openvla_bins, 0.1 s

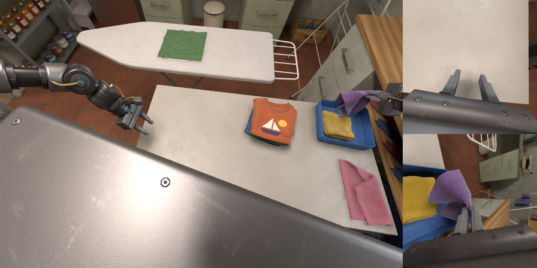R 693 -162 710, 2 -40 92, 1 -92 -40, 9. L -223 -29 725, 49 48 73, -22 88 -43, 43. Base. Camera 1529, 0 -44 -90

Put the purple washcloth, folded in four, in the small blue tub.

125 130 133 128 128 128 14 128 128 128 128 128 128 101 128 128 128
